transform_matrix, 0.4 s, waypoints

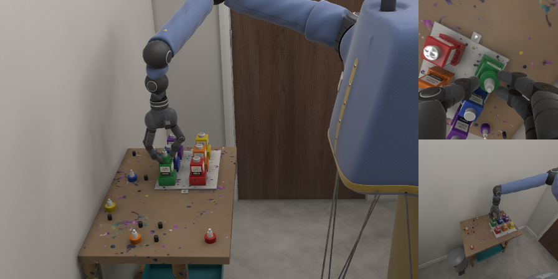R 724 -150 124, 0 0 -100, 92 38 0, 27, tips 0 -26 176, 15 25 178, -15 23 177. Base. Camera 412 1325 946, 9 -88 -46, -100 -7 -6
matrix: -0.383 0.924 -0.003 0.724 0.924 0.383 0.004 -0.150 0.005 -0.001 -1.000 0.124; gripper: 0.027; thumb: 0.000 -0.026 0.176; index: 0.015 0.025 0.178; middle: -0.015 0.023 0.177
base: 0.000 0.000 0.000

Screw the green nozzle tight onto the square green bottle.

matrix: -0.785 0.619 -0.008 0.725 0.619 0.785 0.003 -0.151 0.008 -0.002 -1.000 0.124; gripper: 0.031; thumb: 0.000 -0.027 0.176; index: 0.015 0.027 0.177; middle: -0.015 0.025 0.177
